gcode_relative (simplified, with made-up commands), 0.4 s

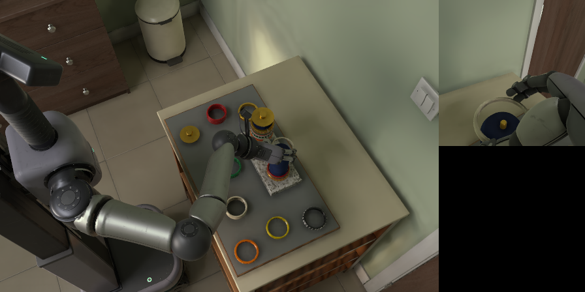R 620 -144 1002, 60 31 -74, 53 -85 7, 63, tips 13 1 104, 20 76 106, 5 77 105, -8 35 50. Base. Camera 272 -633 2117, 15 45 -88, 92 -39 -5

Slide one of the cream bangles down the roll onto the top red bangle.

G91 G1 X-0.2 Y0.2 Z-30.7 A0.0 B0.0 C0.0 S48.2
